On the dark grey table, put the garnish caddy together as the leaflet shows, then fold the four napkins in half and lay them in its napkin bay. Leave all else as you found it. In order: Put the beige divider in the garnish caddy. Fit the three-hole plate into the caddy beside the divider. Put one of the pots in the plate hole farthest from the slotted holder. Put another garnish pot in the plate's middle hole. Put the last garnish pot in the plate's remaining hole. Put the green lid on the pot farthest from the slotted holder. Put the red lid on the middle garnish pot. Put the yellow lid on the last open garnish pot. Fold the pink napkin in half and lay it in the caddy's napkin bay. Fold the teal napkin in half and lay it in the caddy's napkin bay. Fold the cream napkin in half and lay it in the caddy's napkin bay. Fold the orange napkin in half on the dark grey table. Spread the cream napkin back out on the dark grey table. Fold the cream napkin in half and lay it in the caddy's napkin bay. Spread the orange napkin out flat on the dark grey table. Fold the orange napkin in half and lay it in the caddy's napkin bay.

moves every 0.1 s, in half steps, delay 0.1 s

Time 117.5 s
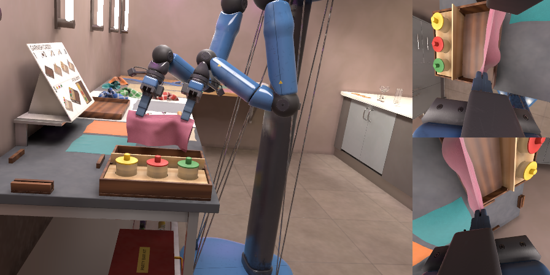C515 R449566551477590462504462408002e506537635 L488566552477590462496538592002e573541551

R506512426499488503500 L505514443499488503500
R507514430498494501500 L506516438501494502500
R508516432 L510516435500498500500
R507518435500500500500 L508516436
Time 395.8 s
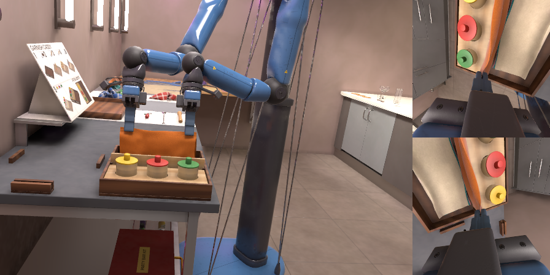C515 R448570515504593463510462408002e483514607 L495570519504593462491538592002e566533567

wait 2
R500498500
hold
R498500501 L501502502
R498506504 L499506503
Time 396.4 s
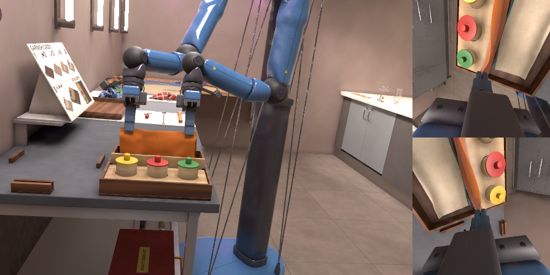C515 R448570514504593463510462408002e483514607 L495570519504593462491538592002e566533567

R498510508 L497510507
R497516511 L496516512
R495522515 L495522515
R495526519 L494526518
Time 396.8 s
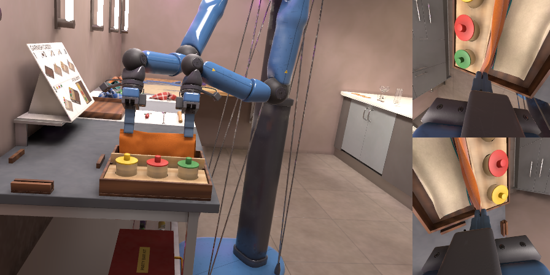C515 R447573516504593463510462408002e483515609 L494573521504593462491538592002e566533567

R496528521 L496528521
R496528524 L498530524
R497530525 L498530527
R496530528 L497530530
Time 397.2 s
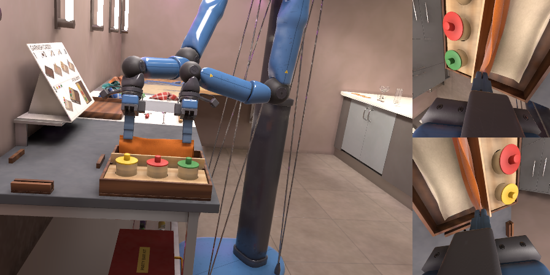C515 R446579521504593463510462408002e484518613 L493579526504593462491538592002e568534568

R496532533503500501500 L497530530503498501500
R495530531 L497530530
R497530530503500501500 L495530531503500501500
R498530532504500500500 L496530533
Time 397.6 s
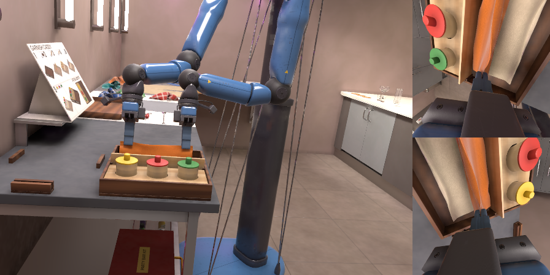C515 R446586528504593464510464407002e485520617 L492586533505593463490537592002e568534568

R496528533504500500500 L496528533505500501500
R496528533505500501500 L495528531
R497526530 L497526530505500501500
R498524527503500501500 L498522527505500501500
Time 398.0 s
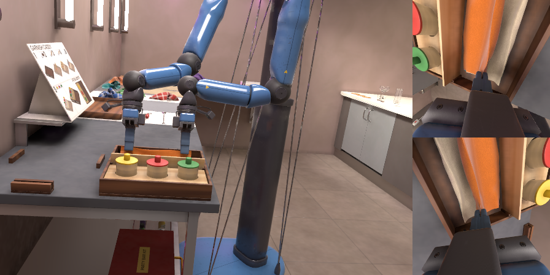C515 R445593535503594467510467406002e486522621 L491593540504594466490534593002e568534568

R497520523503500501500 L498520524
R497512518503500501500 L499514517503500501500
R499508514 L498508513
R499506510 L499506510
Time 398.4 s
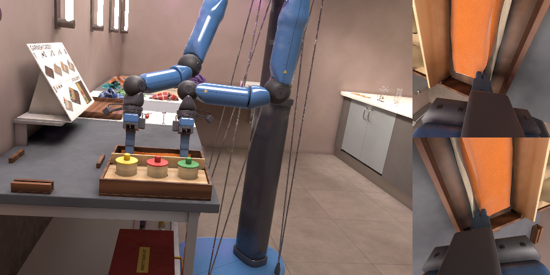C515 R444597540503595469510469406002e486524623 L491597544504595468489532594002e568534568

R499504505 L499504505
R501502502502500499500
hold
hold
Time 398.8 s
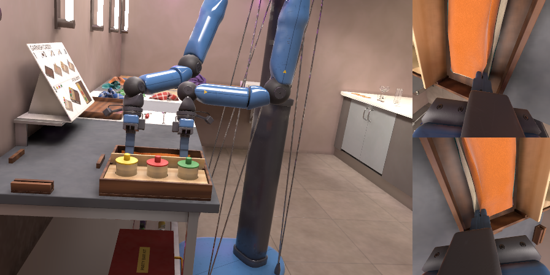C515 R444598541504595469510469405002e486524623 L491598545503595469489532594002e568534568

hold
R500500500500500500514 L501500502500500500514
hold
hold
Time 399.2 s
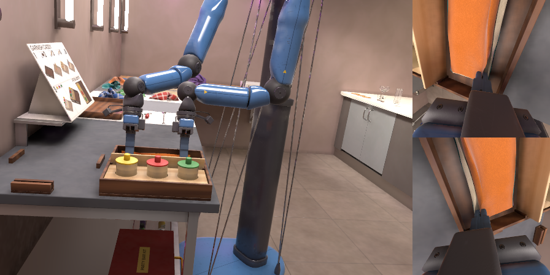C515 R444598541504595470510469405002e486523623 L491598545503595469489532594009e568534568

hold
hold
hold
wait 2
R499494503 L501494502
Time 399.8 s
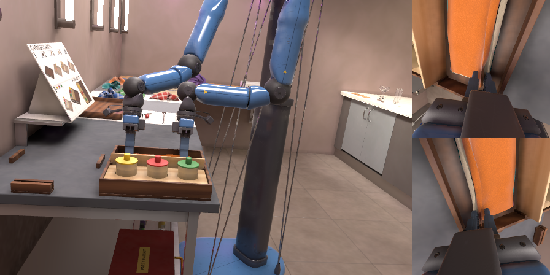C515 R444598541504595470510469405016e486523623 L491598545503595469489532594016e568534568

R500488504 L499490503
R500482507 L498482508
R499474510 L497472511
R498466513 L498466513
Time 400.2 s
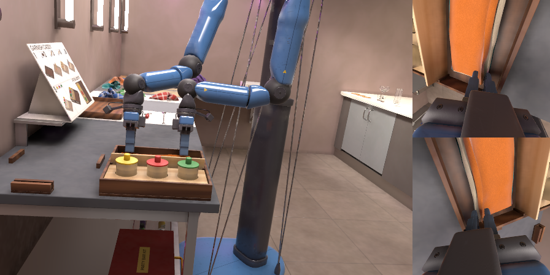C515 R444594542503595469510469405016e487525625 L491594547503595469489532594016e568534568

R499462514 L499464514
R498468513 L500468512
R498476508 L501474509
R500482507 L499480505
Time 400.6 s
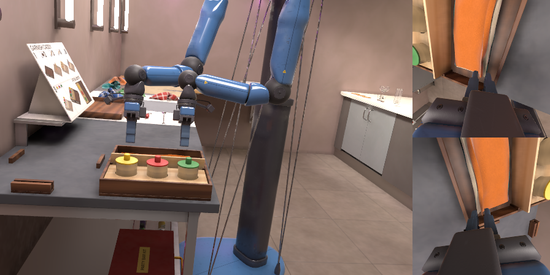C515 R444587545503595469510469405016e488526628 L491587550503595469489532594016e569534568

R500486504 L498486504
R499492503 L499492503
hold
R500498500
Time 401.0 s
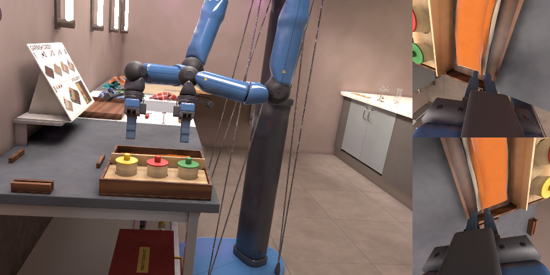C515 R444585545504595470510469405016e488526628 L490585550503595469489532594016e568534568

hold
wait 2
R503502498503500501494 L498502497503500501494
R507506493505500501500 L498506492505500501500
R510510489508500502494 L495510489510500501494
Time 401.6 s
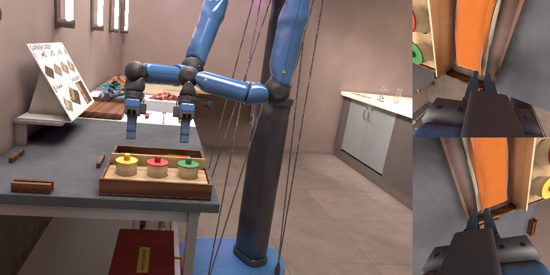C515 R444585545503596471510471405016e488526627 L490585549503596471489530595010e568534568

R513514487510500501500 L493512485512500500497
R518514484513500502497 L491514482513500502500
R518516484515500502500 L493518481515500502500
R517520485515500502497 L494522483515500502500
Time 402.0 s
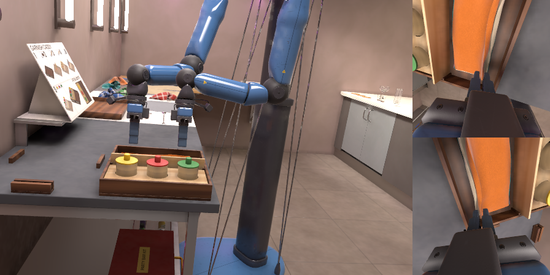C515 R448589541502598481511481402008e488523621 L488589546502598481489519598006e566533568

R514524489515500502497 L493524485514500501497
R507524496513500502497 L496524493513500502500
R501524502510500501500 L498522501508500502500
R500522507 L500520507505500501500
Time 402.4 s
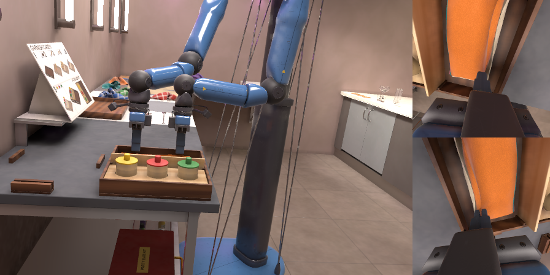C515 R450595540501600491511491401000e486519614 L487594544501600490489510599000e565533567

R499516510503500501500 L500518512
R498516513503500501500 L500516512503500501500
R499514510 L501516509
R500514507 L499514505
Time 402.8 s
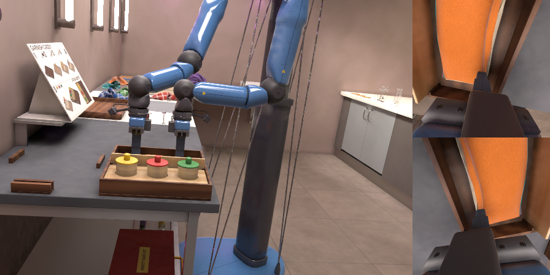C515 R449598542501600493511493401000e486519614 L487598546501600493489508599000e565533567

R500512504 L499512505
R499510503 L499508503
R499506503 L501506502
R501504502 L501504502
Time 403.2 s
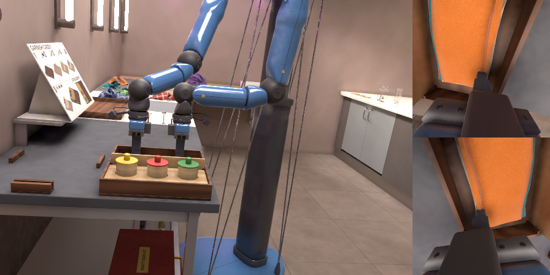C515 R449600543501600493511493401000e486519615 L487601547501600492489508599000e564533567

R501504502 L501504502
hold
hold
hold
R501496502 L500494500
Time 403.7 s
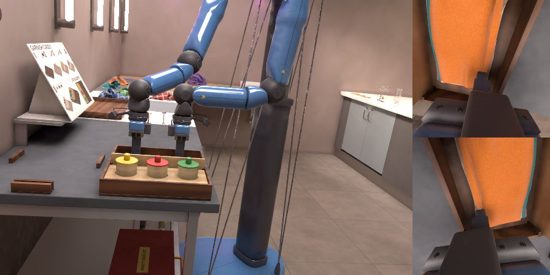C515 R449601543501600493511493401000e486519615 L487601547501600492489508599000e564533567

R501490502 L500488500
R500482500 L501480502
R500472500 L501474502
R498464501 L501464502
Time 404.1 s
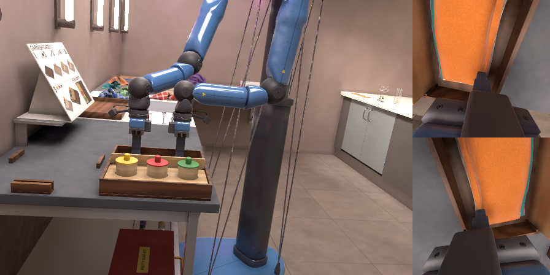C515 R449597543501600493511493401000e487520616 L487597547501600492489508599000e565533567

R497458502497500499500 L502458503497500499500
R495456503495500499500 L506456506493500500500
R493456504495500499500 L506458506493500500500
R493464504495500499500 L506464506495500499500
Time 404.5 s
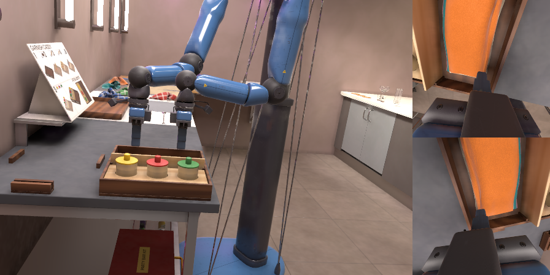C515 R448587544501599489511489401000e488522619 L488587548501599489489511599000e566533568

R495474503495500499500 L505472504496500498500
R497480502 L504480502497500499500
R497484499498500501500 L501484502497500499500
R498490501
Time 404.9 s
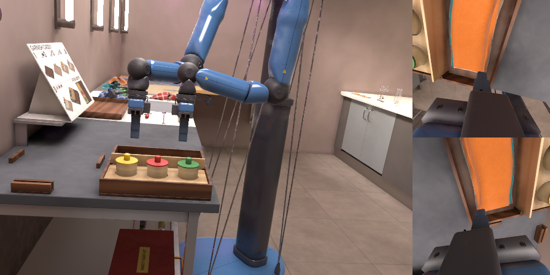C515 R447583544501599486511486402000e488523621 L489582549502599486489514598000e567534568

hold
R500500500
hold
R500498500499500498540 L500498500500502500540
R494492506497504499540 L497492502498504501540
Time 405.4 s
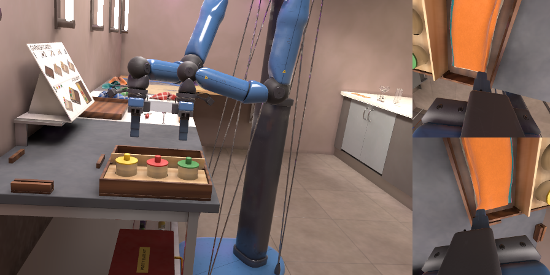C515 R447582544501599486511486402000e488523621 L489582549502599486489514598000e566533568

R486486516497508499540 L492484502497508499540
R478476525496514500540 L488474503495514499540
R470466532493520500540 L482466504493518500540
R464460541493524500540 L476460507491524501540
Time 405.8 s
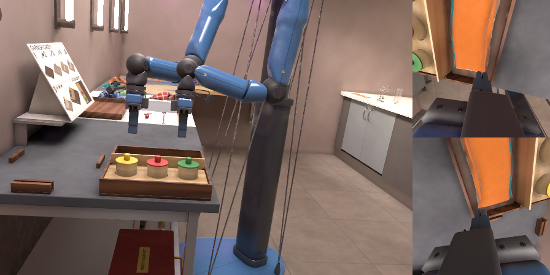C515 R444578548500599483503483401016e488525626 L487578549501598483498517598016e564533568

R462458549491526501540 L474458507491528501540
R463462555491528501540 L474462507493528500540
R467468558494530501540 L473468509493528500540
R472474557494530501528 L473474509494530501528
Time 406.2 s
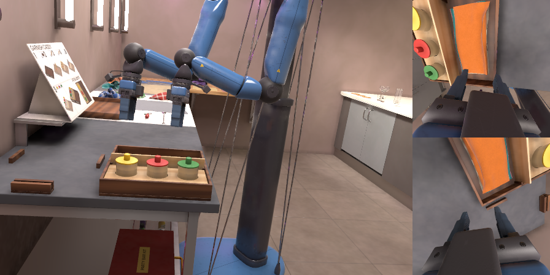C515 R435569560496597477482476404073e489528634 L481569551496597477518523596074e560533568

R475478560494530501500 L471476511494530501500
R476478561497530502500 L469478510494530501500
R476478561497528502500 L470478512495530503500
R478480560495528503500 L467478511495528503500
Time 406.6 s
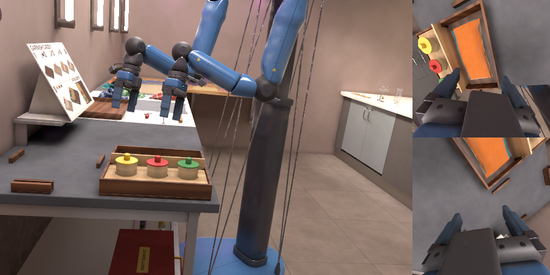C515 R430564573489596474461472412094e493531642 L474564553489596474539528588094e556532568

R480482559495530503500 L465480512495528503500
R483482557497528502500 L467482511495528503500
R487482552497526502500 L469482510498526504500
R490486541497520502500 L473484509498522504500
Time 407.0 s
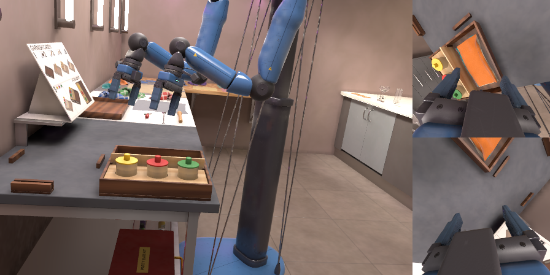C515 R426560586481595474444468424094e497532648 L467560556481595474556532576094e552532569

R493490530499516503500 L480490505497516502500
R495492522501512502500 L486492504498510501500
R496494516500508500500 L489494502500506500500
L494496501500504500500
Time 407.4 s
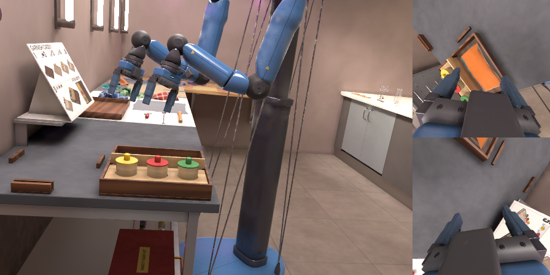C515 R424557593477594475436466431094e498533650 L462557557477594475564534569094e550531569

hold
hold
hold
hold
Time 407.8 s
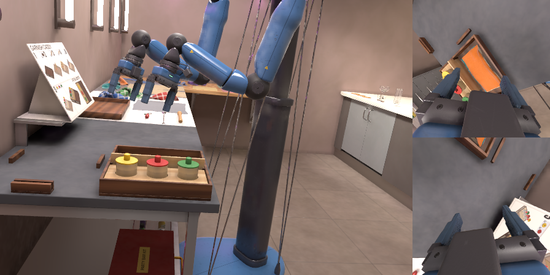C515 R424557593477594475435466432094e498533650 L462557557477594475565534568094e550531569

hold
hold
hold
hold
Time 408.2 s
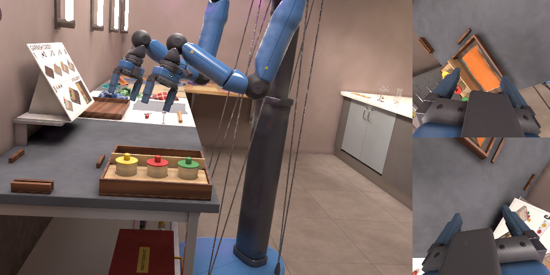C515 R424557593477594475435466432094e498533650 L462557557477594475565534568094e550531569

hold
hold
hold
hold
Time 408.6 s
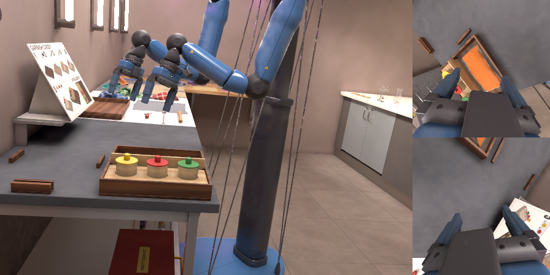C515 R424557593477594475435466432094e498533650 L462557557477594475565534568094e550531569

done
